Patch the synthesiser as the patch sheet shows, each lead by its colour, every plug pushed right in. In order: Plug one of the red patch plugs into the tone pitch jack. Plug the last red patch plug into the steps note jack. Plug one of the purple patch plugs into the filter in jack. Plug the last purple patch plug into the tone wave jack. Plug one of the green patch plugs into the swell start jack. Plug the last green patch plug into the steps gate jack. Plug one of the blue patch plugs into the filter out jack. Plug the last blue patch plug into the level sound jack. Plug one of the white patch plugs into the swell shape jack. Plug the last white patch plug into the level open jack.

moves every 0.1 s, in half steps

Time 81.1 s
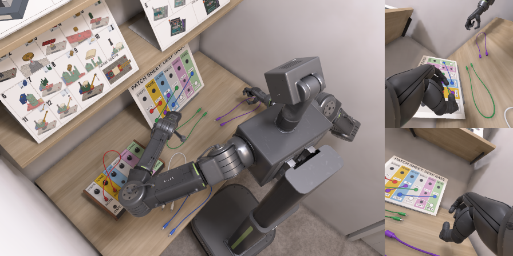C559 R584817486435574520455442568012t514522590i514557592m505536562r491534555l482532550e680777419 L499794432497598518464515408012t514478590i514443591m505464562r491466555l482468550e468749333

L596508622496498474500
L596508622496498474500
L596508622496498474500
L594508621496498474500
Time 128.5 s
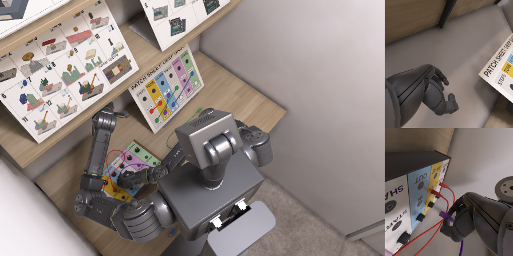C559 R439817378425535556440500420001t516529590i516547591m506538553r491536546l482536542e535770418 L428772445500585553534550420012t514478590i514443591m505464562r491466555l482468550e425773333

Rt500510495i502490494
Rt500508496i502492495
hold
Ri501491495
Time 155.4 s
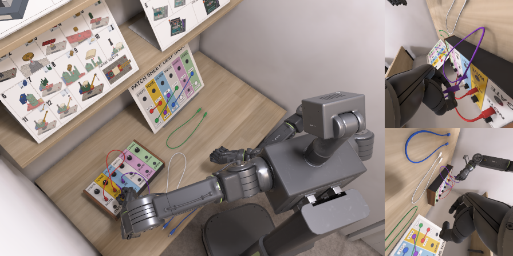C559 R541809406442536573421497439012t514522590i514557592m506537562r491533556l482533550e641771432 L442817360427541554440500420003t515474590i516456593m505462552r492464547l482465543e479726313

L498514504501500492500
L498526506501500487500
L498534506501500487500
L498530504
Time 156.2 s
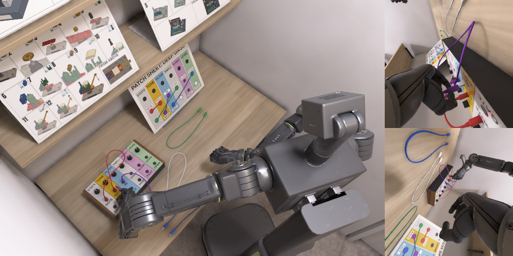C559 R541809406442536573421497439012t514522590i514557592m506537562r491533556l482533550e641771432 L441824361431547555440505420003t515474590i516456593m505462552r492464547l482465543e478732316

hold
hold
L503502499499500497500
L504504500500500496500
L504508500
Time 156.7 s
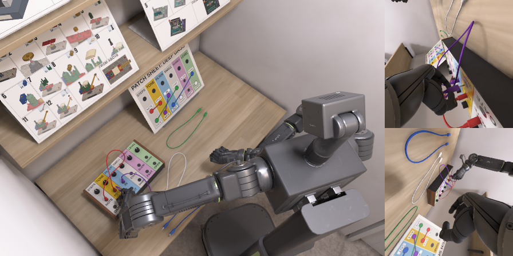C559 R541809406442536573421497439012t514522590i514557592m506537562r491533556l482533550e641771432 L441825361431548555440506420003t515474590i516456593m505462552r492464547l482465543e478732317

L504508500
L503508499
L503508499
Lt502488494m500500501
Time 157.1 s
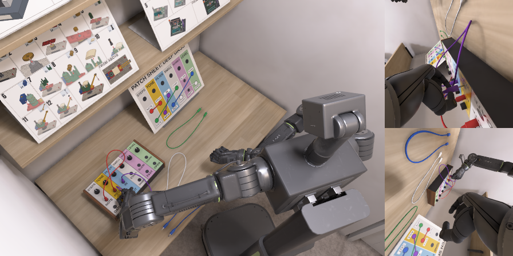C559 R541809406442536573421497439012t514522590i514557592m506537562r491533556l482533550e641771432 L441826361432548555440506420003t514474590i516456593m505462552r492464547l482465543e478734317

Lt503486493i503514490
Lt504484492i504516488
Lt504483491i504518486
Lt504481490i505519485
Lt504479488i505520483
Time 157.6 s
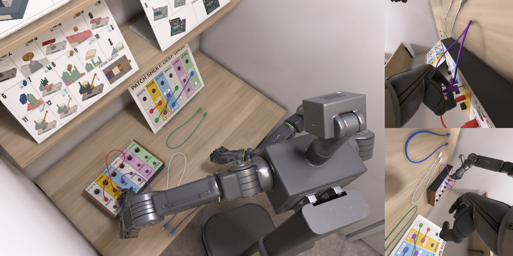C559 R541809406442536573421497439012t514522590i514557592m506537562r491533556l482533550e641771432 L441826361432548555440506420002t514473589i516456593m505462553r492464547l482465543e478734318

Lt504480489
Lt505480489
L501500498
L501494498
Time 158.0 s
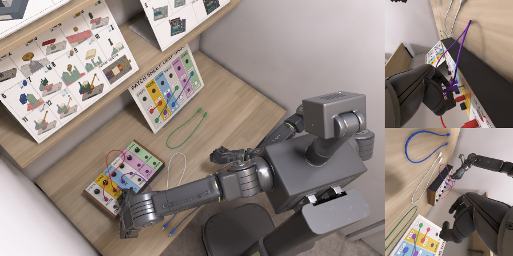C559 R541809406442536573421497439012t514522590i514557592m506537562r491533556l482533550e641771432 L441826361432548555440506420001t513472589i516455593m505462553r492464547l482465543e478734317

L501490498
L500490500
L501494503500500500500t504482490i505519485
L503500503t502486493i503515489m500500499
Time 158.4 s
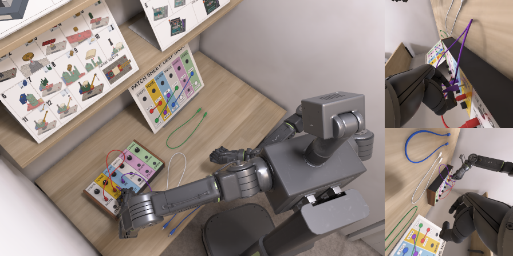C559 R541809405442536573421497439012t514522590i514557592m506537562r491533556l482533550e641771432 L441826361432549555440506420002t515473590i516456593m505462553r492464547l482465543e478733317

L503504503t502491497i503512493
L502508501
L500508500t502490496
Lt502488495i503513491
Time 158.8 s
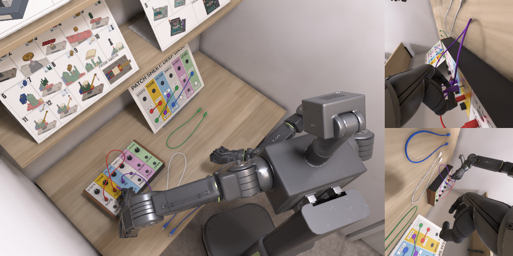C559 R541809405442536573421497439012t514522590i514557592m506537562r491533556l482533550e641771432 L441827362432549555440506420003t515474590i516456593m505462552r492464547l482465543e478734318

Lt502489495i503512492m500500501
Lt502487494i503514490
Lt503485493i504515489
Lt503483492i504517487
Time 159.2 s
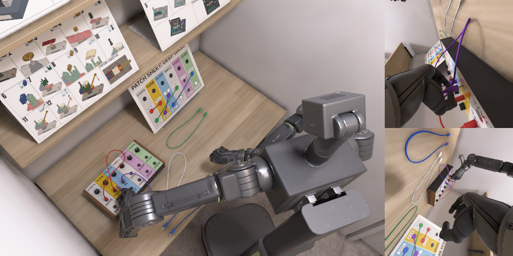C559 R541809405442536573421497439012t514522590i514557592m506537562r491533556l482533550e641771432 L441827362432549555440506420002t514473590i516456593m505462553r492464547l482465543e478735318

Lt504482490i505518485
Lt504480489i505520483
Lt504479489
L503500497
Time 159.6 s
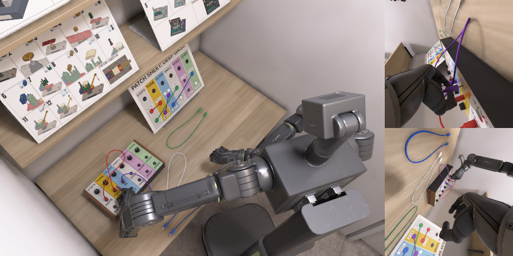C559 R541809405442536573421497439012t514522590i514557592m506537562r491533556l482533550e641771432 L441827362432549555440506420002t514473589i516456593m505462553r492464547l482465543e478735318

L503502497t504480489
L502504496
L502506496
L500508496
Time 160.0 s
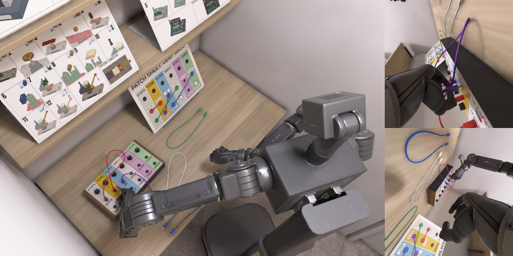C559 R541809406442536573421497439012t514522590i514557592m506537562r491533556l482533550e641771432 L441827362432548555440506420001t514472589i516456593m505462553r492464547l482465543e478735318

L499510493
L497512492
L497512492
L498514495
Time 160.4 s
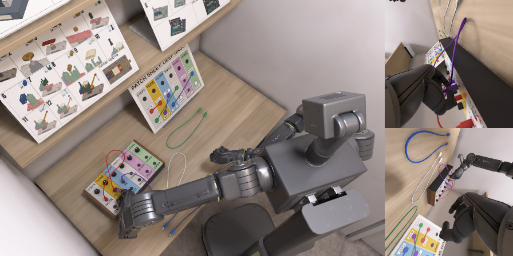C559 R541809406442536573421497439012t514522590i514557592m506537562r491533556l482533550e641771432 L440829361432548555440507420001t515472589i516455593m505462553r492464547l482465543e478737319

L498518495
L500520496
L500522496
L503520497t503483491i505521482
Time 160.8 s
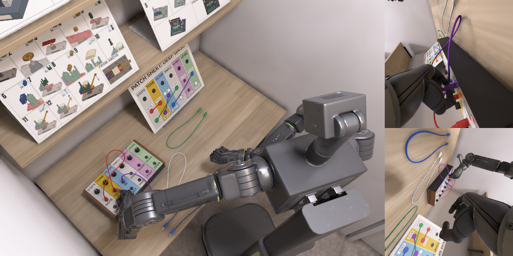C559 R541809406442536573421497439012t514522590i514557592m506537562r491533556l482533550e641771432 L439831361432548555440507420000t514469587i516456593m505461552r492464547l482465543e478739320

L506516496
L506516496
hold
hold
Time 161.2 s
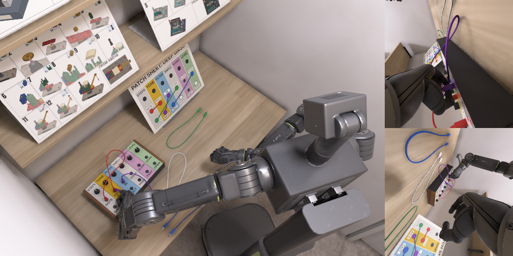C559 R541809406442536573421497439012t514522590i514557592m506537562r491533556l482533550e641771432 L439831361431548555441506420000t512469587i516457593m505461551r492464547l482465543e478740321

hold
Lt505483492i505520480
hold
L507510494t505485493i505518483r500500501l500500501
L507508494t504494499i502506492m500503504r500501503l500500502
L509504495t503505502i499491498m500502509r500502507l501502506
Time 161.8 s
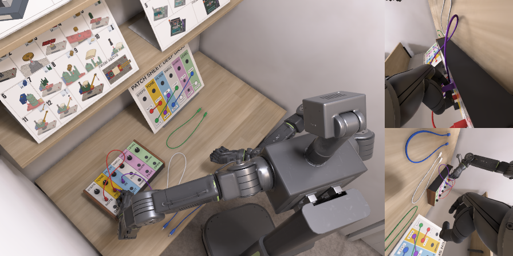C559 R541809406442536573421497439012t514522590i514557592m506537562r491533556l482533550e641771432 L439832361431548555441506420000t512469589i516457593m505462551r492465548l482465544e478740321

L511500496t502510503i498485499m500502508r500501505l500502504
L509494499t503510501i499486498m500501507r500501504
L507488503t502508500i499489498m500500505r500500503l500500501
L507488503t501502499i500497499m500500505l500500501
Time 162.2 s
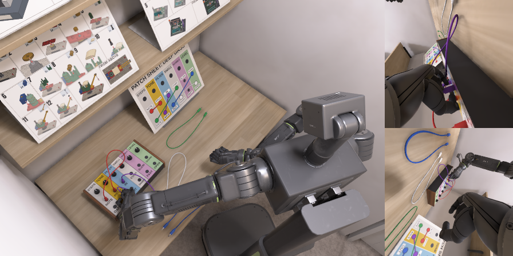C559 R541809405442536573421497439012t514522590i514557592m506537562r491533556l482533550e641771432 L440831361432549554441506420015t515479591i514441591m506464559r492466554l482467548e478739320

L506490501i500501500m499499505r500500502l501500503
L508494497t499498500m499499506l500500501
L509494493l500500501
L516492487m501500500l500500501
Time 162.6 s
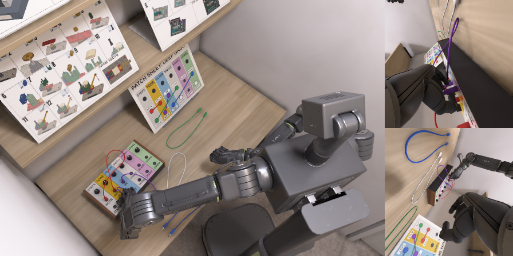C559 R541809406442536573421497439012t514522590i514557592m506537562r491533556l482533550e641771432 L441830361432549555440506420013t514478591i514443591m505463566r492466555l482467549e478738319

L523486482m500500498
L531472478
L537452475m500500498
L539428471
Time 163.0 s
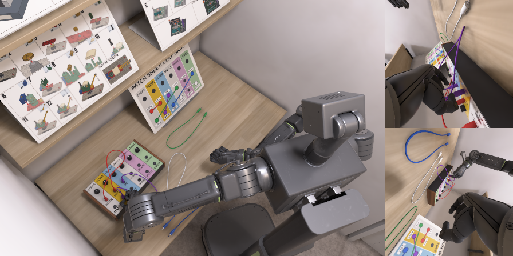C559 R541809406442536573421497439012t514522590i514557592m506537562r491533556l482533550e641771432 L446825357431549554441506420012t514478591i514443591m505463563r492466555l482467550e478733316

L542408468
L540404472
L534416477e522422455
L524442484
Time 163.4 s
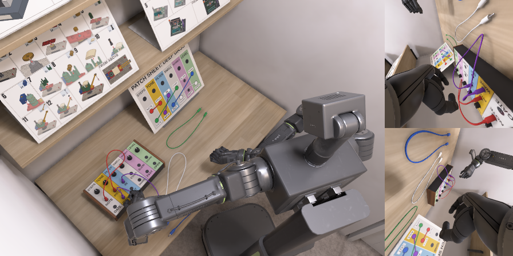C559 R541808405442536573421497439012t514522590i514557592m506537562r491533556l482533550e641771432 L452811353431549554441506420012t514478591i514443591m505463562r492466555l482467550e480717308

L515468491
hold
hold
hold
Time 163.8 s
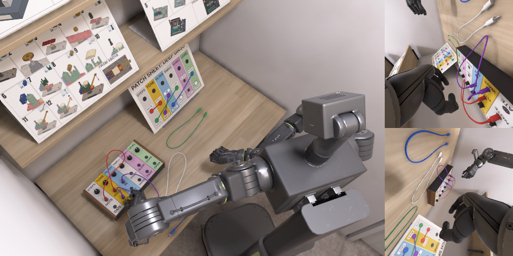C559 R541809406442536573421497439012t514522590i514557592m506537562r491533556l482533550e641771432 L453809352432549554441506420012t514478591i514443591m505463562r492466555l482467550e482714306

L503498499
R504498500 L504498502
R513492501 L510498513497496497500
R522486505 L518500529495490491500
R535478509 L535500556489480485500
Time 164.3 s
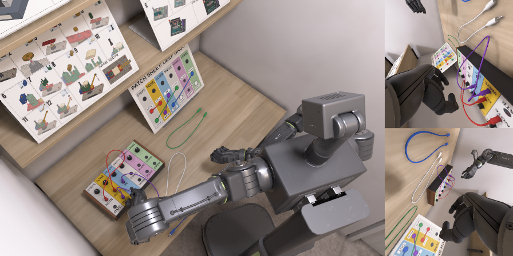C559 R542808406442536573421497439012t514522590i514557592m506537562r491533556l482533550e643770433 L454809354432551552442506419012t514478591i514443591m505463562r492466555l482467550e482713306

R546474513 L550500582484472476500
R546476513 L564500606481464468500
R540482513 L572500620481460463500
R527490509 L579500630483458458500
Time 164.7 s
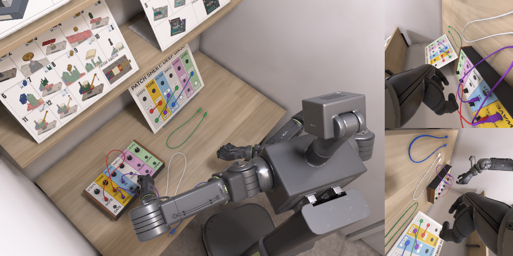C559 R548804408442536573421497439012t514522590i514557592m506537562r491533556l482533550e650767435 L460810367431562537457506410012t514478591i514443591m505463562r492466555l482467550e483712305

R514496504 L583502631485458454500
L583504631487458453500
L584504629488458451500
L583504627490456452500
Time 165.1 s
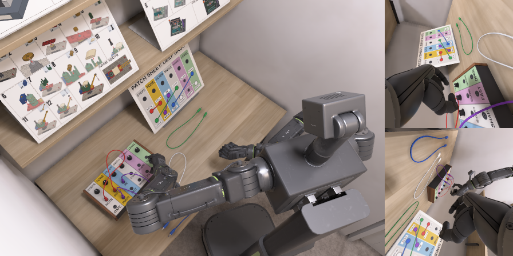C559 R550804409442536573421497439012t514522590i514557592m506537562r491533556l482533550e651767435 L474811391445582513485506401012t514478591i514443591m505463562r492466555l482467550e478721313

L584504625494456452500
L582504624497456451500
L581504626501456452500
L580504628504454454500
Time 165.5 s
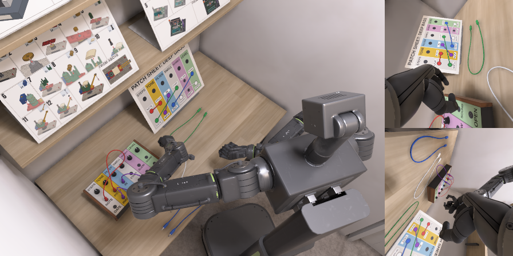C559 R551804409442536573421497439012t514522590i514557592m506537562r491533556l482533550e651767435 L488813411468595500512504401012t514478591i514443591m505463562r492466555l482467550e476736328

L580504628509454454500
L578504627511454455500e522570616
L576506626514454456500
L577512624517456460500
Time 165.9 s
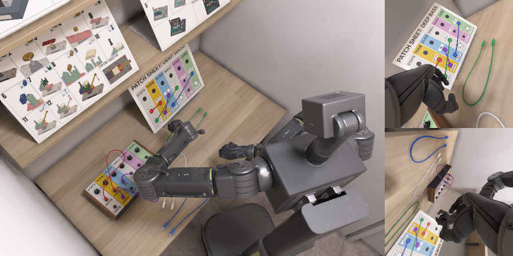C559 R551804409442536573421497439012t514522590i514557592m506537562r491533556l482533550e651767435 L500814430491600499535502407012t514478591i514443591m505463562r492466555l482467550e479749347

R503498499 L577520624521454461500
L576528622525454463500
L574536621527454463500
L574544617528456466500
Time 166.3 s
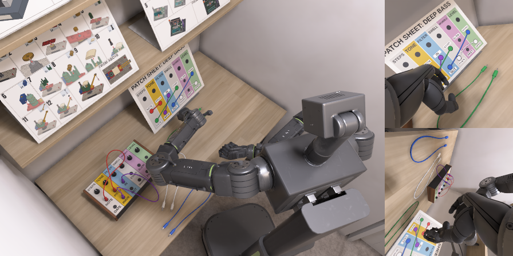C559 R551804409442536573421497439012t514522590i514557592m506537562r491533556l482533550e651767435 L514818454515598512561501421012t514478591i514443591m505463562r492466555l482467550e488761363

L569550612529458467500e589568577
L558558599530464471500e588560564
L541564581527470477500e584552549
L521570557524480484500e567544531
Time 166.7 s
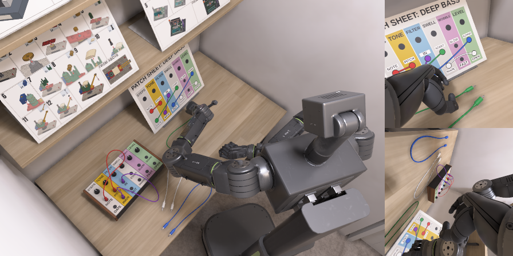C559 R551803409442536573421497439012t514522590i514557592m506537562r491533556l482533550e651767435 L524827472527591531577499436012t514478591i514443591m505463562r492466555l482467550e502771375

L505572535521488487500
L493562517515494491500
L491546507511498496500
L493528501
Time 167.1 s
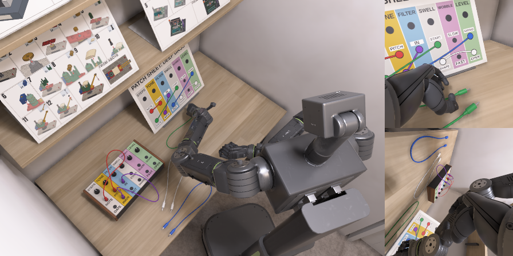C559 R551803409442536573421497439012t514522590i514557592m506537562r491533556l482533550e651767435 L525837478531586540580499440012t514478591i514443591m505463562r492466555l482467550e509776377

hold
hold
L500500496
hold
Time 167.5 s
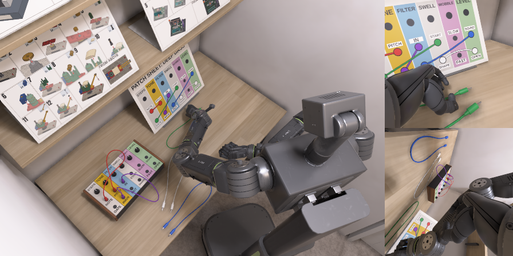C559 R551803409442536573421497439012t514522590i514557592m506537562r491533556l482533550e651767435 L524839478531586541580500440012t514478591i514443591m505463562r492466555l482467550e510776377

hold
L504506506
L507514514
L512526527500502500500
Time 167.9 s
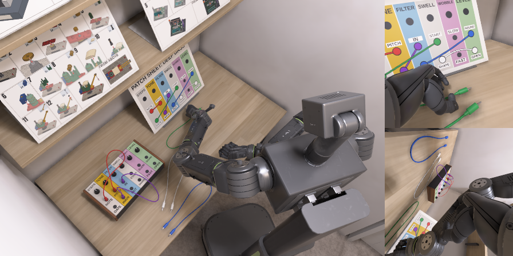C559 R551803409442536573421497439012t514522590i514557592m506537562r491533556l482533550e651767435 L525840479531586541580500440012t514478591i514443591m505463562r492466555l482467550e511777378

L514536534
L515538530
L511536520500502500500
L505530509
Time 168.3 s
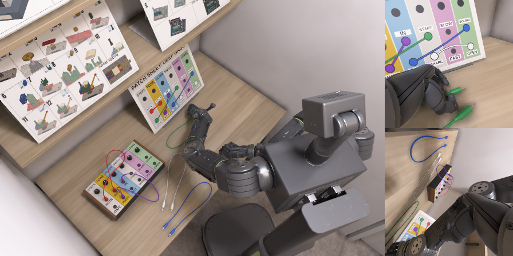C559 R551804409442536573421497439012t514522590i514557592m506537562r491533556l482533550e651767435 L526845484532586541579500439012t514478591i514443591m505463562r492466555l482467550e519777384

L502522501
hold
hold
hold
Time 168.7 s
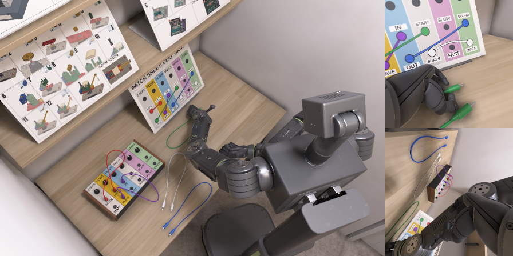C559 R551803409442536573421497439012t514522590i514557592m506537562r491533556l482533550e651767435 L527849484532586541579500439012t514477591i514443591m505463562r492466555l482467550e522778385

hold
Lt500501500
hold
L503500499t500496500i500504500
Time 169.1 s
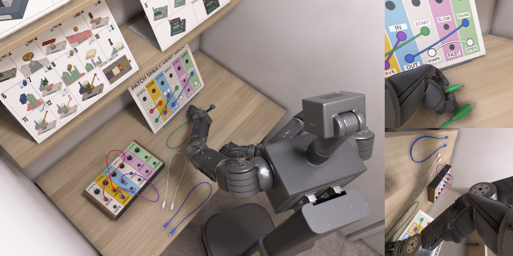C559 R551803409442536573421497439012t514522590i514557592m506537562r491533556l482533550e651767435 L527849484532586541579500439012t515478590i514443591m505463562r492466555l482467550e522778385

hold
Li500504500
L503500499i501504500
L503500497t500498500i501504500
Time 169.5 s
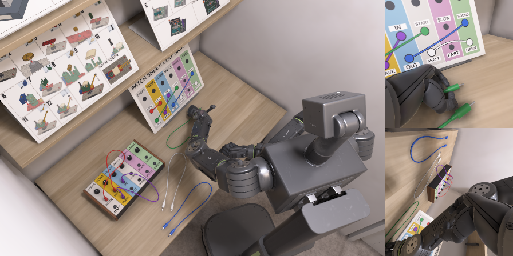C559 R551803409442536573421497439012t514522590i514557592m506537562r491533556l482533550e651767435 L527849484532586541579500439006t515474590i515448591m505463562r492466555l482467550e522778385

Li501504500
Lt499498500i500504500
Lt499498500i499500500
Lt500496498i501505497m500500499r500500499l500500499
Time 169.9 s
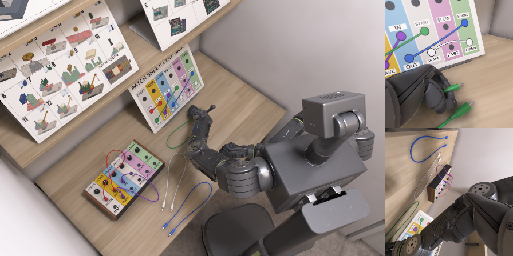C559 R551803409442536573421497439012t514522590i514557592m506537562r491533556l482533550e651767435 L527849484532586541579500439003t515472590i515450592m505463562r492466555l482467550e522778385

Lt501488493i502512492m500500497r500500497l500500498
Lt502482489i504518488l501500498
Lt501487493i501513492m500500497l501500498
L501498498t501489495i498511495m500500497r500500498l501499498
